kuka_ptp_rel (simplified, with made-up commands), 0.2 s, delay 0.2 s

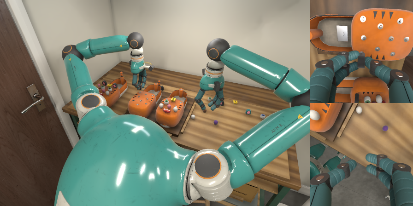R joints 130 63 -64 116 120 -102 130, 379 -101 189, 0 0 -100, 74 -68 0, 16, tips 0 -17 145, 12 16 146, -12 16 147. L joints 118 92 -66 122 -65 100 -109, 396 268 143, 0 0 -100, -98 -18 0, 6, tips 0 12 145, 12 -11 146, -12 -11 147. Torso joints 394. Base. Camera -213 -284 678, 62 47 -62, 58 -81 -3

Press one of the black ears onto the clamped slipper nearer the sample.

L: PTP_REL {A1 -0.79, A2 0.18, A3 -0.22, A4 0.63, A5 -0.63, A6 -0.86, A7 0.05}
L: GRIP(0.0)
